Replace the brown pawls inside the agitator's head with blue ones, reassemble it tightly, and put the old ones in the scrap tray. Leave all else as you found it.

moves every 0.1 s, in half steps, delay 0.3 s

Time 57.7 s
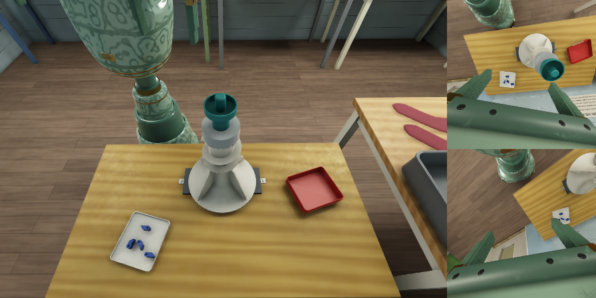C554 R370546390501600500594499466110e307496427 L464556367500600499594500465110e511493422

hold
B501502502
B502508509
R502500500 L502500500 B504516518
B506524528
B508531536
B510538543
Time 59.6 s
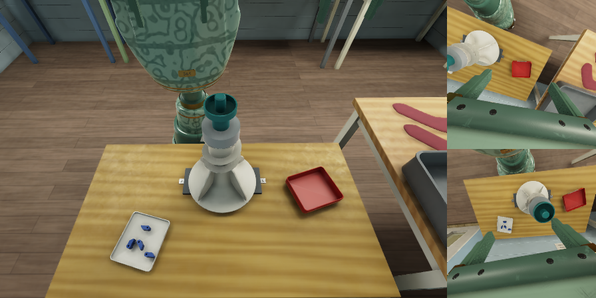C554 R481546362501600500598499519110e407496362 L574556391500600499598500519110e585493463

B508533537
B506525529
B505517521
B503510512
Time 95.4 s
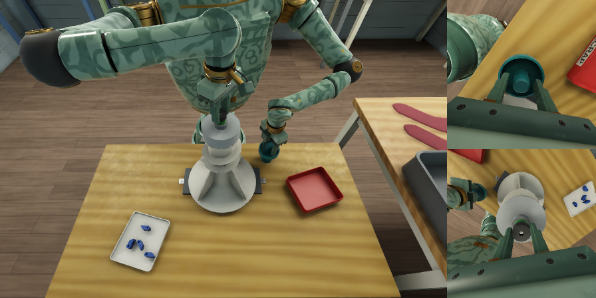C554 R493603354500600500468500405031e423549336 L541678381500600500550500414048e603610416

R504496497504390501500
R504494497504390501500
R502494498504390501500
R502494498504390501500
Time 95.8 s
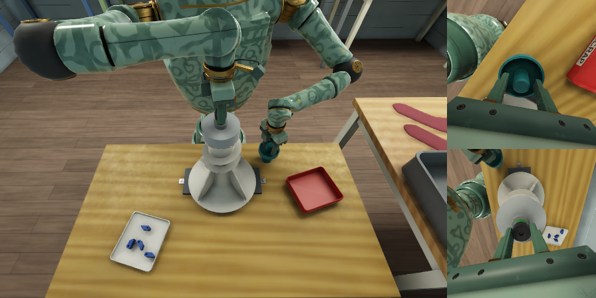C554 R493603354500600499547499412031e423546337 L541678381500600500550500414048e603610416

R502494498504390501500
R502494498505392503500
R502494498503392504500
R502494498503390504500
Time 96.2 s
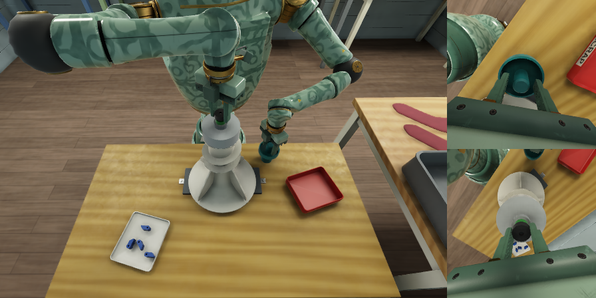C554 R493603354501600499593499464031e422544338 L541678381500600500550500414048e603610416

R502494498503390504500
R500494500502390502500
R500496498500394500500
R500498498500408500500
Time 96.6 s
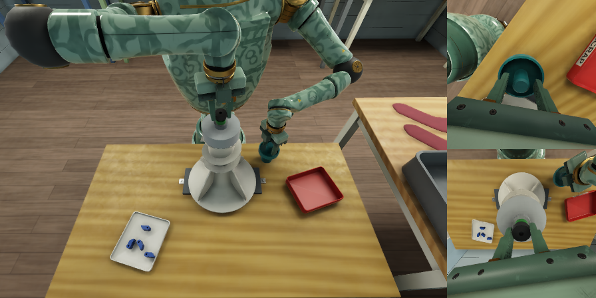C554 R493602354500600501586500551031e423541338 L541678381500600500550500414048e603610416

R500500498500430500500
R500500498500460500500
hold
hold
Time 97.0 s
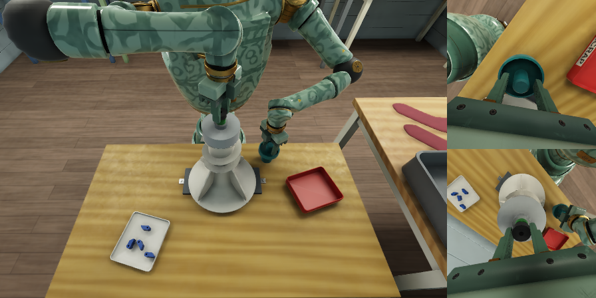C554 R493602354500600501544500590031e423540339 L541678381500600500550500414048e603610416

hold
R500480498500508500500 L500478500
R495462497500516500500 L500452500
R476458489498526498500 L495426497
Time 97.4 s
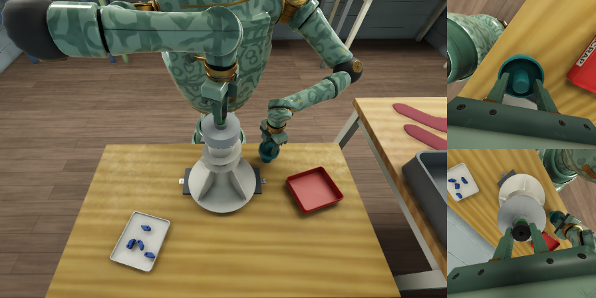C554 R493602354499600501538500592031e423540339 L541678381500600500550500414048e603610416

R453464484498534500500 L489408493
R428480476500538500500 L472402486
R409498470500538500500 L459402477500500500504
R401506467500538502500 L452402472
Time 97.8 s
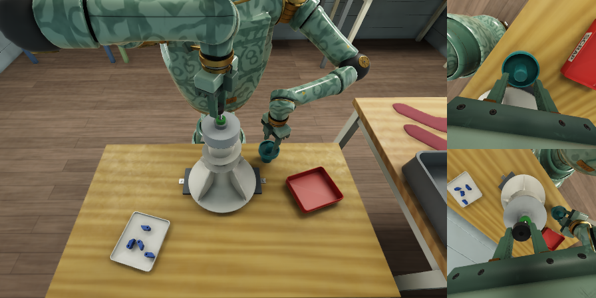C554 R488594352500600500554500584031e417537342 L541663380500600499550500414048e605602412

R403508467500538502500 L450404473e463432436
R405512469500540502500 L452404474e458428441
R403518471500540502500 L452404474e456422447
R404530477498538502500 L450404473e453422454
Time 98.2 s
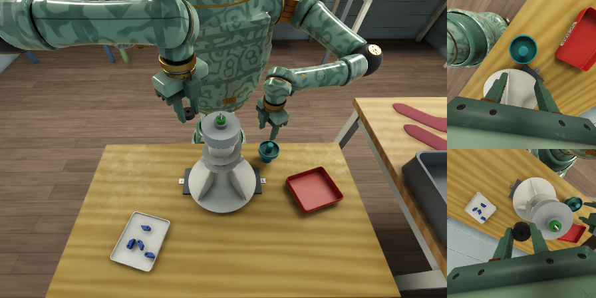C554 R468595345501600500576499565031e396542349 L531642375500600499550500413052e599588398

R407542483498538502500 L448406473e450424460
R412556490500538502500 L446410471e447426467
R417570497500536502500 L441414468500498500500e439430470
R426584504500532502500 L434422463e429440471
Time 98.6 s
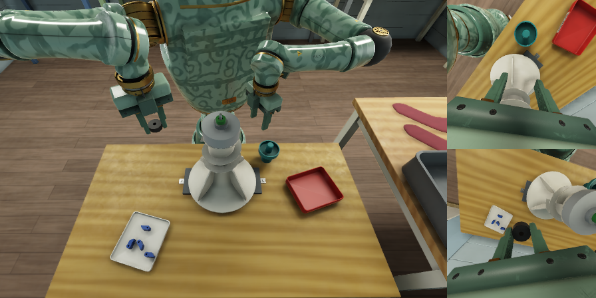C554 R448601339501600500591499541031e379552359 L520621370500600500550500413052e590571388

R435592511500530502500 L426430460
R444594516498526502500 L424442458
R450596521498524500500 L426454460
R453598523500524500500 L439468468
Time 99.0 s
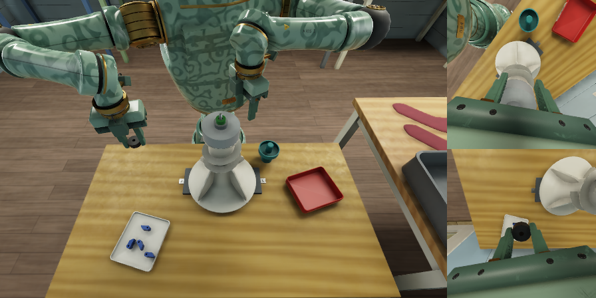C554 R430621339500600501599500514031e367566372 L503602361500600501550500414052e574557382

R453598523500524500500 L457480478
R452596521498524500500e483508541 L480492489
R450596521498524502500e490494528
R450594521498524502500e493492519
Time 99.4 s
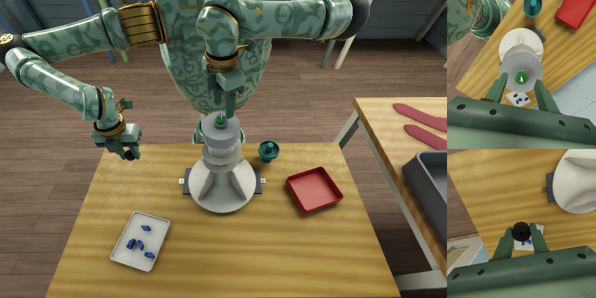C554 R420643344500600501600500496031e362575383 L491596354500600501550501414052e559551379

R452594521498524500500e497494506
R454598520500522500500e502494488 L500500500
R460600518500518500500e510500468
R473602510498512500500
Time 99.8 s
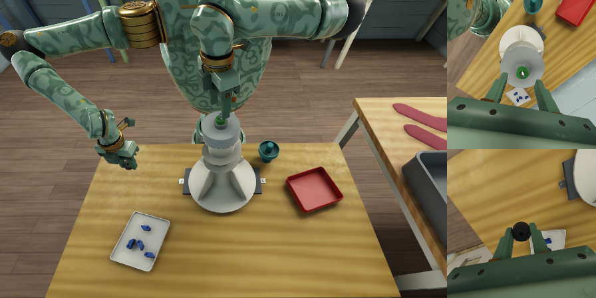C554 R411662347500600500598500480031e361573387 L492596354500600500550501414052e559551379

R485602506498506500500
R494588503
R498570502e527534458
R500550500
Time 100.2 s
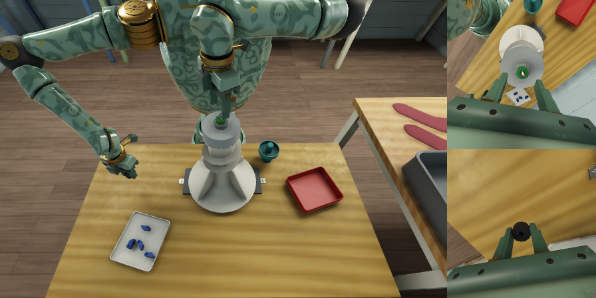C554 R404685350500600501595501470031e365576377 L492596354500600500550500414052e559551379

R500534502
R502516500
R500504500
hold
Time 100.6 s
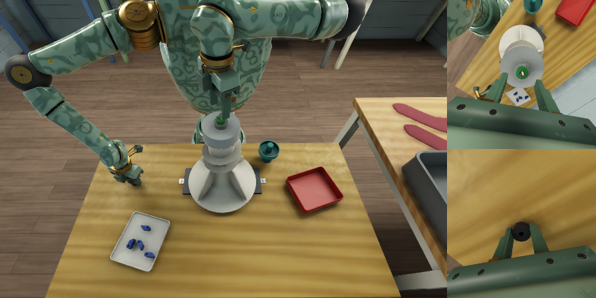C554 R404697350500600500595500470032e370582370 L492596354500600500550500414052e559551379

hold
R500502500 L500512498
R500500500500500500521 L500526498
L500534498
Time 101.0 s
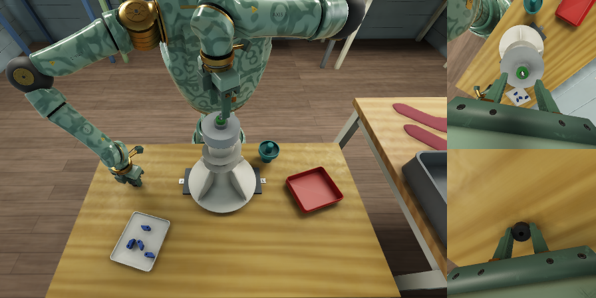C554 R404697350500600500595500470031e370582370 L492596354500600500550500414052e559551379

L502536500e501530494
L500532502e503530495
L500522502e504522497
L500510502
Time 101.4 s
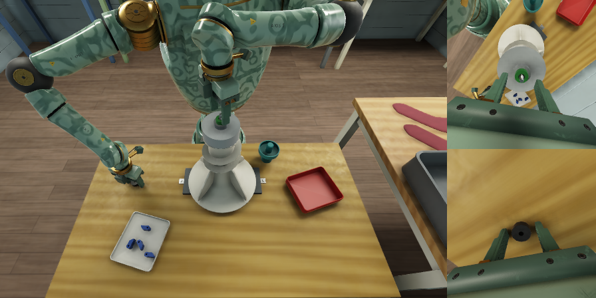C554 R404697350500600500595500470052e370582370 L492603354500600500550501414052e559556378

L500504502
hold
hold
L500498500500500500460
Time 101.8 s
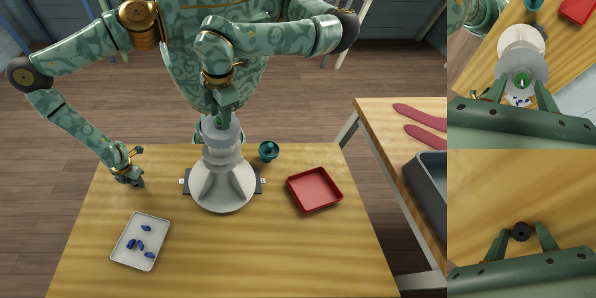C554 R404697350500600500595500470052e370582369 L492606354500600500550501414052e560559378

L500500500500500500460
L500500500500500500460
L500500502500500500490
L500500502500500500490
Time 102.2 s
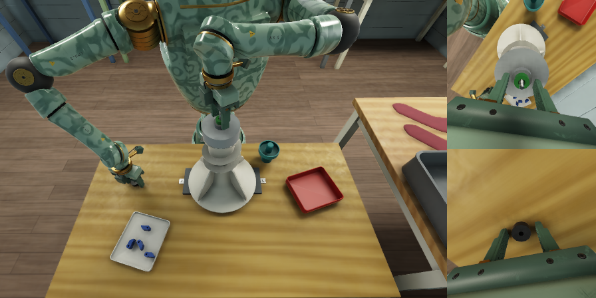C554 R404697350500600500595500470052e370582369 L492606354499600500550501414026e560559378

L500500500498500500490
hold
hold
hold
hold
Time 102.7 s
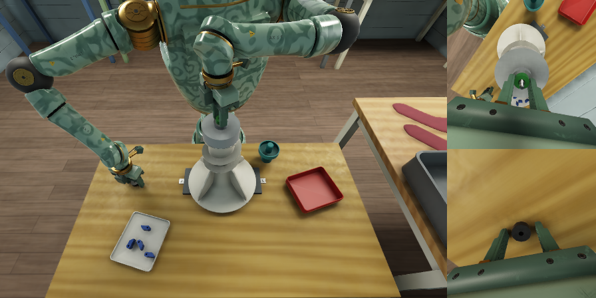C554 R404697350500600500595500470052e370582369 L492606354499600500550500414026e560559378

R500478500 L500478500
R502452500 L500456500
R512426498 L500436502
R526410496 L509432505
R545406490 L542462514
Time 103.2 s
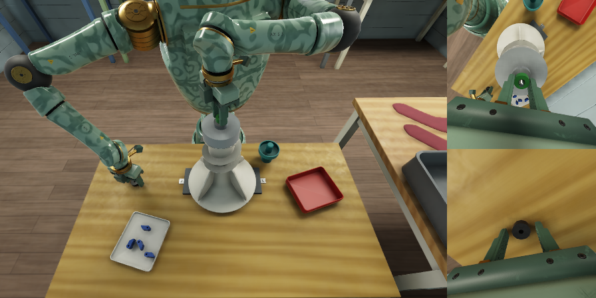C554 R404692350500600500595500470052e368579372 L492602353499600500550500414026e559555378

R563410485500502500511 L578502524502500500500e579508515
R572412484 L599532527
R572412484 L599548529
R571412484 L587562528
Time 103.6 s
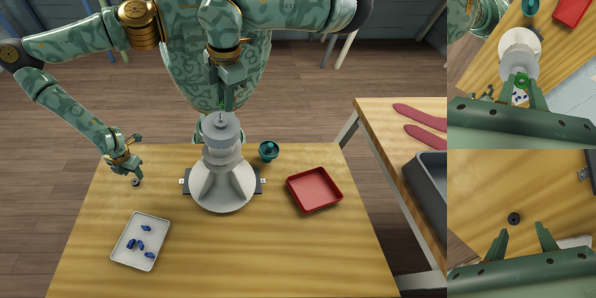C554 R413673348500600500595500469058e364574378 L500594356499600499550500414026e568550381

R571412484 L578574528
R572412484 L574584524e569574531
R572412484 L567586521e561580534
R572412484 L566588521e556578541
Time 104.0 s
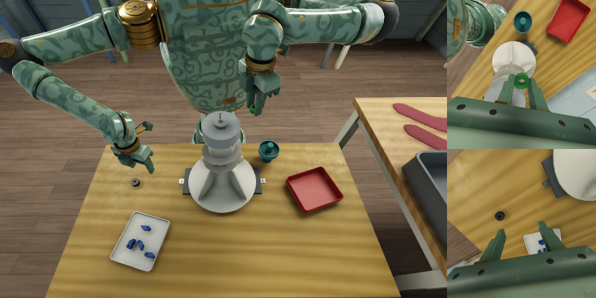C554 R428654345500600500595500469063e367573373 L519607362499600500550500414026e587560387

R572412484 L566586521e551576547
R572412484 L566586521500502500500
R572412484e558466437 L566586521
R575414490 L564588522
